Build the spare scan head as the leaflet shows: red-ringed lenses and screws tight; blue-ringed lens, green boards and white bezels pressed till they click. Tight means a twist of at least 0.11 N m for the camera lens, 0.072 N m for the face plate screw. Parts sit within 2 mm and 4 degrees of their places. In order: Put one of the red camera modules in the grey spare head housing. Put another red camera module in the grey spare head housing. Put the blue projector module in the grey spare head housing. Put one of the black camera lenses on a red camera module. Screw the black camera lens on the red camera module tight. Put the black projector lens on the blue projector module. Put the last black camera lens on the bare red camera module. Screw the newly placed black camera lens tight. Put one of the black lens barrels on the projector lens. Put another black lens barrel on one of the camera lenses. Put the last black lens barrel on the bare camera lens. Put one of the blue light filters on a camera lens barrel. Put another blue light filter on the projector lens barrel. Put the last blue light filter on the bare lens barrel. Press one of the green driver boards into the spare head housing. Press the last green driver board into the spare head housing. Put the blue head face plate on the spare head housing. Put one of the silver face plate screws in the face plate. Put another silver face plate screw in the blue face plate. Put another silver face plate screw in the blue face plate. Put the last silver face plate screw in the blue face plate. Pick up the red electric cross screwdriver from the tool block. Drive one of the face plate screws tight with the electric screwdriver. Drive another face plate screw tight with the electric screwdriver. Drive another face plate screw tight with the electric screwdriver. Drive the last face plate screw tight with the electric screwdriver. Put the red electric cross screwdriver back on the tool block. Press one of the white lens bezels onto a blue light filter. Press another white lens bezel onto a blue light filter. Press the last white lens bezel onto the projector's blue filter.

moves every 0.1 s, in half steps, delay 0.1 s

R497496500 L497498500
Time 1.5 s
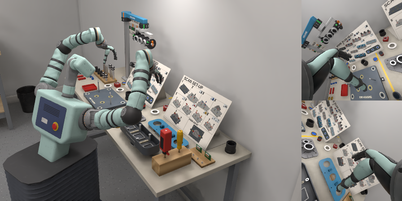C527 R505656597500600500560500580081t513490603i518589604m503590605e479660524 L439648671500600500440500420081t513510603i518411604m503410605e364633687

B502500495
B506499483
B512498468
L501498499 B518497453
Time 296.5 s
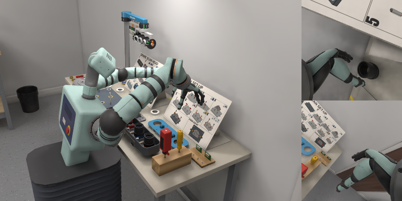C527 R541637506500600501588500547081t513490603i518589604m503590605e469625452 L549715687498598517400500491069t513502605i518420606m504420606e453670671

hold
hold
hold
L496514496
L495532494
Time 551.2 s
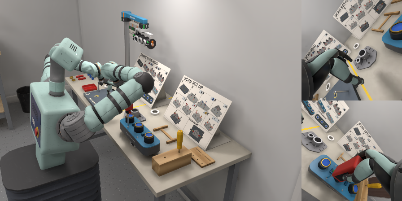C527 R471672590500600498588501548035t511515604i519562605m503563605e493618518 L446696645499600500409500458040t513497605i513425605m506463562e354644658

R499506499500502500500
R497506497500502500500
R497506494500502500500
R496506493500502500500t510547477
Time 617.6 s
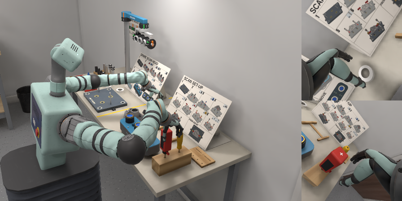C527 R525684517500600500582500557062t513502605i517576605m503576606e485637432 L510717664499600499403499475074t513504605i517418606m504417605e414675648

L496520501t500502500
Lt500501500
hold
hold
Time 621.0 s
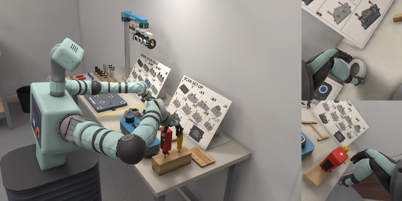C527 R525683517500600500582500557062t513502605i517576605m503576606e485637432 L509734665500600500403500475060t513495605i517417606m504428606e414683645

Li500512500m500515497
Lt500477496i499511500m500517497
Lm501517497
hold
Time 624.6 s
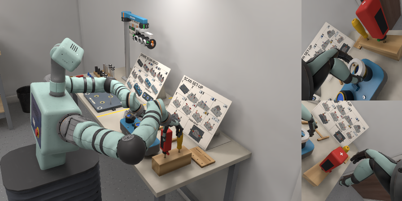C527 R525684517500600500582500557062t513502605i517576605m503576606e485637432 L500701557500600500403500475053t513492604i518426607m503427605e443665618

L494508500501500501500t501460488i499521499m501522495
L494510500t502457486i499524496m501525494
L494512500503500500500
L494512500
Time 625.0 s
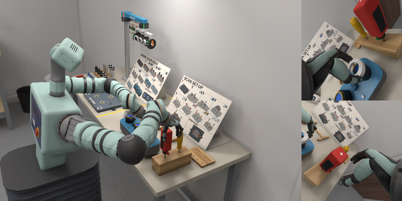C527 R525684517500600500582500557062t513502605i517576605m503576606e485637432 L500703557499600501403500475052t512492604i518427607m504428605e443666618

L496510501t504456485i499522497
L497508503
L499506501
L497504500
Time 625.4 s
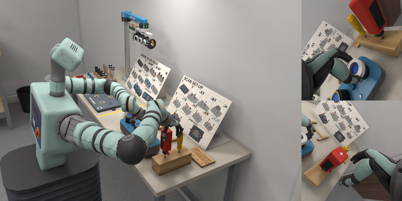C527 R525684517500600500582500557062t513502605i517576605m503576606e485637432 L499706557499600502403500475052t512492605i518428606m504428605e443668617

hold
hold
L496502501
L496506501
L497510500
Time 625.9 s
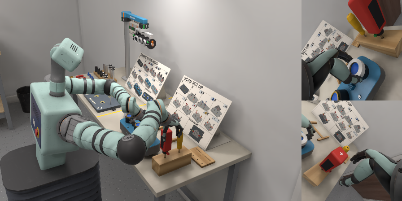C527 R525684517500600500582500557062t513502605i517576605m503576606e485637432 L499707557500600502403500475052t512492604i518427606m504428605e443669617

L497514500
L497516503
L497518503t505456485i499524497m500522495
hold
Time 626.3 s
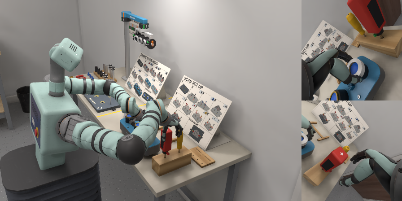C527 R524683517500600500582500557062t513502605i517576605m503576606e485637432 L499707557500600502403501475052t511492604i518427606m504428605e443669617

hold
L497510503
L497504503
L497500503
L497496503
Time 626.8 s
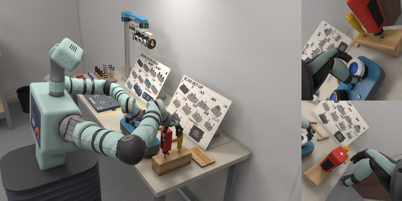C527 R525684517500600500582500557062t513502605i517576605m503576606e486637432 L499707557500600502403501475051t512492604i518427606m503428605e443669617

L496496501
hold
hold
Lt501476496i500512499m501511498
Lt500501500i500501500m500501500
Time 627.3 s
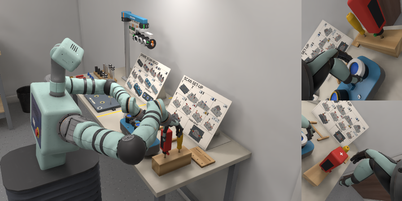C527 R525684517500600500582500557062t513502605i517576605m503576606e485637432 L499707557500600502403500475052t512492604i517427606m503428606e443669617

Li500499500m500499500
Lt500502500i500499500m500499500
Lt500501500i500498501m500498500
Lt500502500i500498501m500498500
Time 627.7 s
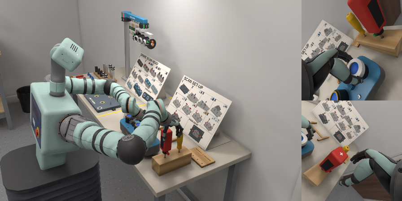C527 R525684517500600500582500557062t513502605i517576605m503576606e485637432 L499707557500600502403500475057t512495604i518425606m503425606e443669617

Lt500509499i500490499m500492500
Lt500510499i500488497m500491499
L499496501t500507500i500491498m500494500
Li500497499m501499499
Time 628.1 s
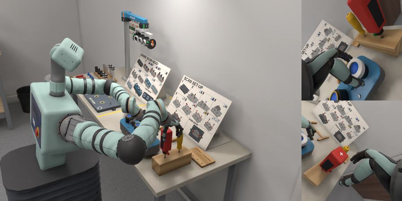C527 R525683517500600500582500557062t513502605i517576605m503576606e485637432 L499707557499600502403500475074t512503604i518415605m503418605e443669617

Lt500500501i500499500m501502500
Li500502500
Lt501499500i500504500
Li500504500
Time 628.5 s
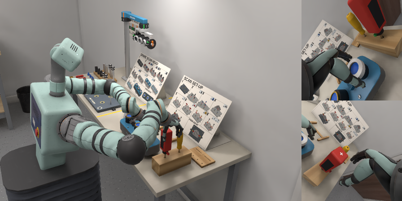C527 R525684517500600500582500557062t513502605i517576605m503576606e485637432 L499707557499600502403500475074t512504605i518415606m504419605e443669617

L497488500i500501499
L497474500i500499499
L497456500i500497498
L496438501i500497498
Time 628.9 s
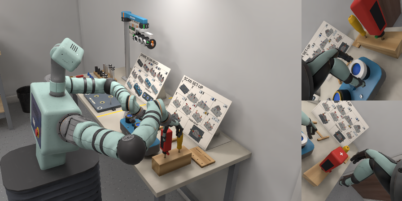C527 R525684517500600500582500557062t513502605i517576605m503576606e485637432 L499703557499600502403500475070t513503604i517421607m504419605e443667617

L496438501i500496498
L497454500i500497498
L497474500i500497498e503494497
L497488500i500497498
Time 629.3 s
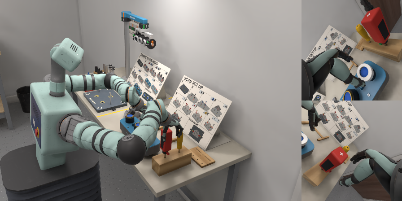C527 R525683517500600500582500557062t513502605i517576605m503576606e485637432 L499692557500600502403500475070t513503604i517422607m504419605e445659617

Li501496498
Li501496498
L496498501i501496498
Li500496498
Li500496498
L497498503i500496498
Li500497498
Li500497498
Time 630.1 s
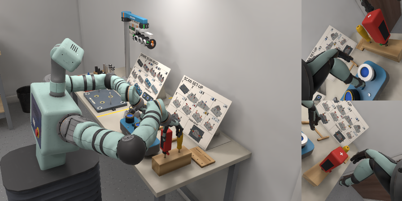C527 R525684517500600500582500557062t513502605i517576605m503576606e485637432 L499692557499600502403500475070t513503604i518421607m504419605e445659617

Li500497498
Li500496498
R497494500 Li500496498
R497482500 Li500496498
R497464503 Li500496498
R497446503 Li500497498
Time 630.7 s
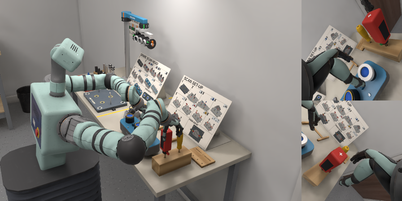C527 R525682517500600500582500557062t513502605i517576605m503576606e485637432 L499692557499600502403500475070t513503604i517421607m504419605e445659617

R497434500 Li500497498
R497446500 Li501497498
R499464501 Li501496498
Li501496498
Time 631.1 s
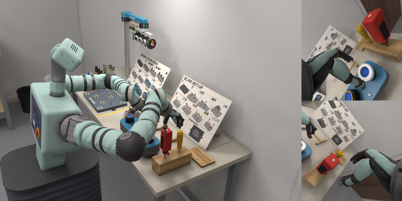C527 R525670517500600500582500557062t513502605i517576605m503576606e485635432 L499692557499600502403500475070t513503604i517422607m504419605e445659618

R497494500 L499498501i500496498
Li500496498
R496496501 Li500497498
Li500497498 B500501500
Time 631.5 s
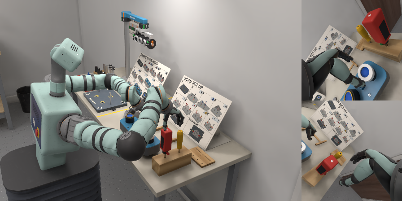C527 R525669517500600500582500557062t513502605i517576605m503576606e485634433 L500692557499600502403500475070t513503604i518421607m504419605e445659618

Li500497498 B502508500
Li500496498 B505520500
Li500496498 B508533500
Li500496498 B511545500
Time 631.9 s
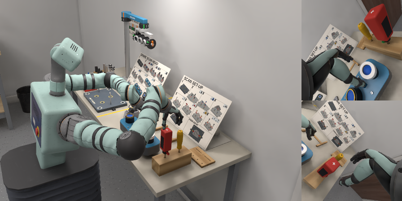C527 R524669521500600501582500557062t513502605i517576605m503576606e484634437 L498692562499600503403500475070t513503604i517422607m504419605e443660622

Li500496498 B513553501
Li500496498 B513555501
Li500496498 B513554500
Li501497498 B512549500
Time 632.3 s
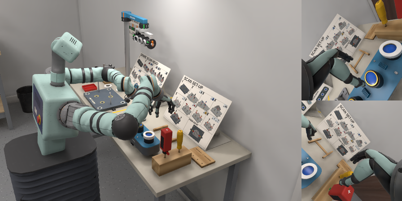C527 R516669548500600500582500557062t513502605i517576605m503576606e478635459 L491692588500600502403500474070t513503604i517421607m504419605e437660644

Li501497498 B509539500
Li500497498 B506527500
Li500496498 B504514501
Li500496498
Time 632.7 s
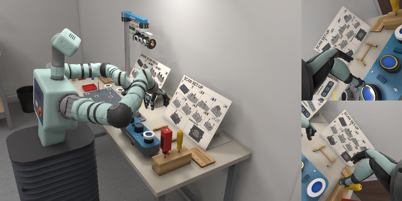C527 R512668563500600500582500557062t513502605i517576605m503576606e472634476 L486692603500600502403500474070t513503604i518422607m504419605e432659661

Li500496498
Li500497498
Li500497498
Li500497498
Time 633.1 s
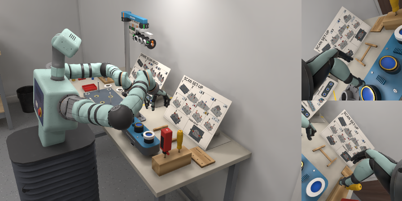C527 R512669561500600500582500557062t513502605i517576605m503576606e472634477 L487692601499600502403500474070t513503604i517422607m504419605e432659662

Li500496498
Li501496498
Li501496498
Li501496498
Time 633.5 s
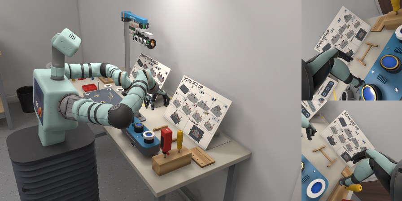C527 R512669562500600500582500557062t513502605i517576605m503576606e473634477 L487692602499600502403500474070t513503604i517422607m504419605e432659662

Lt500502500i500495498m500497500
L492500518500502500500t500503500i500494498
L485504540500504500500
L480508567499506499500
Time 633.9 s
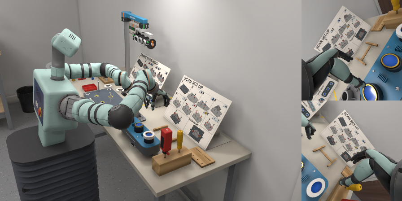C527 R512669562500600500582500557062t513502605i517576605m503576606e473634477 L486693605499600502403500475074t513505604i518420607m504416605e431660664

L473512589500506500500
L470514601500506500500
L470516601499504501500e432536573
L470516601500504500500
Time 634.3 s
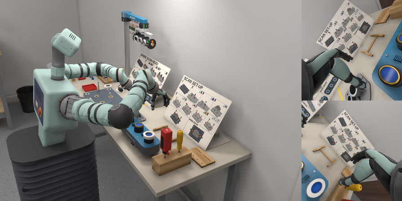C527 R512669562500600500582500557062t513502605i517576605m503576606e473634477 L480696624500600501402501480076t513506604i518419607m504416605e420665679

L470516601501504501500
L472516599501504501500
L471516602500504500500
L471516602500504500500
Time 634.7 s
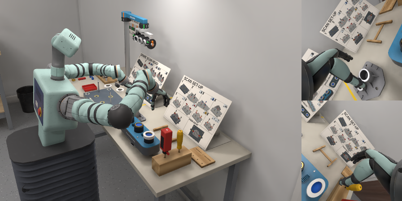C527 R512669562500600500582500557062t513502605i517576605m503576606e472634477 L474700647500600501401500483076t513506604i518419607m504416605e402671693

L470516601500504500500
L470514601500504500500
L471514602500504500500
L471512602500504500500e430502515
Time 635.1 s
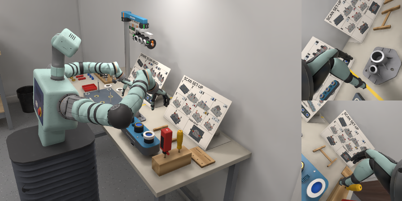C527 R512669562500600500582500557062t513502605i517576605m503576606e472634477 L468704670500600501401500487076t513506604i518419607m504416605e382672702

L470510601500504500500e437500511
L470510601500504500500
L471510602500504500500
L471506602500504500500
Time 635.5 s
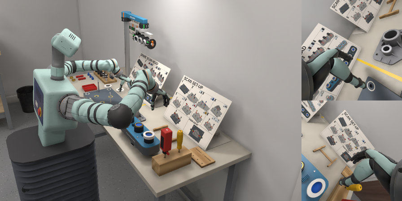C527 R512669562500600500582500557062t513502605i517576605m503576606e473634477 L461707692500600500400500490076t513506604i518419607m504416605e367672705

L472504599500504500500
L472504599501504501500
L470504601503504500500
L471504602501504499500
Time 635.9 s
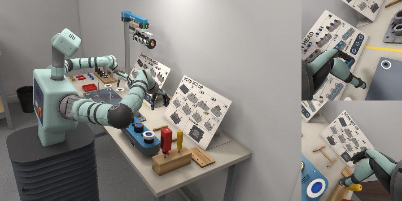C527 R512669562500600500582500557062t513502605i517576605m503576606e473634477 L455709715500600500400500494076t513506604i518419607m504416605e359670705

L471504602500504500500
L472510599501504501500
L472516596503504500500
L476528584503506500500
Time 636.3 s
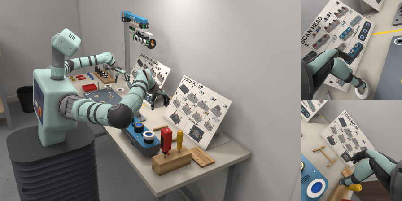C527 R512669562500600500582500557062t513502605i517576605m503576606e473634477 L448711738500600499400500497076t513506604i518419607m504416605e360671705

L482542563501506501500
L489544535501504501500
L497538511
L499522499
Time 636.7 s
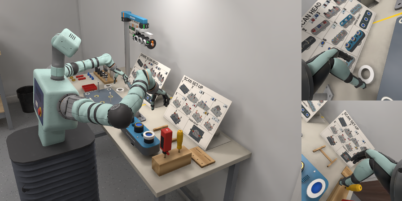C527 R512669562500600500582500557062t513502605i517576605m503576606e473634477 L445720750500600499400500501076t513506604i518419607m504416605e367675704

L499506496
hold
hold
hold
hold
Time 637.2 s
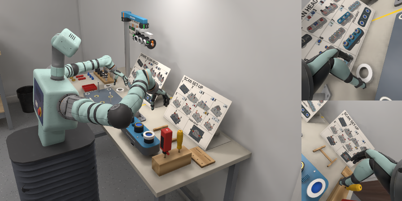C527 R512669562500600500582500557062t513502605i517576605m503576606e473634477 L445723750500600500400500501076t513506604i518419607m504416605e368677704

L500496497
L500494494
hold
hold
L499500499
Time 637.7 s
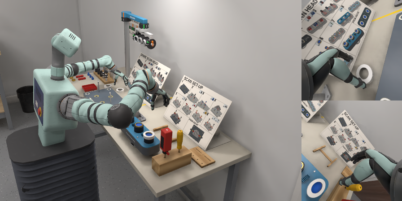C527 R512669562500600500582500557062t513502605i517576605m503576606e473634477 L445722750500600500400500501076t513506604i518419607m504416605e368677704

L494516497
L490530495
L490538498
L493540498
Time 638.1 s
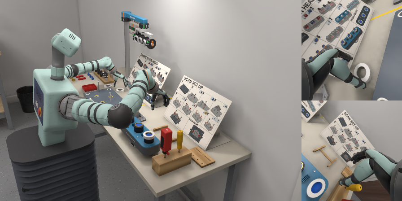C527 R512669562500600500582500557062t513502605i517576605m503576606e473634477 L444727749500600500400500501076t513506604i518419607m504416605e367679703

L494530497
L497516497
L499506499
hold
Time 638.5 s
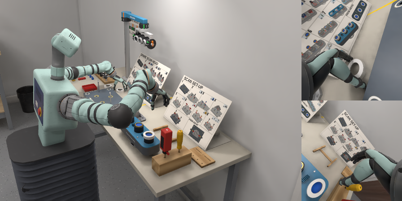C527 R512669562500600500582500557062t513502605i517576605m503576606e473634477 L443734749500600500400500501076t513506604i518419607m504416605e368682702

hold
Lt500496500m500503500
Lt500494500i500498499m500505500
Li500498499m500505500
Lt500495500i500498499m500505500
Lt500495500i500497498m500505500
